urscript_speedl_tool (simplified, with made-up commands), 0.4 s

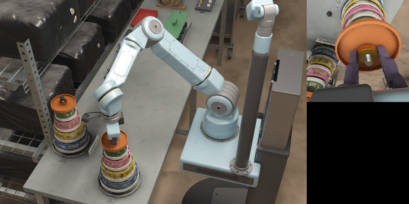R -179 1128 1059, -1 100 0, 19 0 -98, 31. Base. Camera 1382, -2 68 74, 100 3 0

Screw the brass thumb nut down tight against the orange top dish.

speedl(in_tool([0.026, 0.011, 0.001, 0.00, 0.01, 1.90]), a=5)
rq_move(162)
set_base([0.000, 0.000, 0.000])
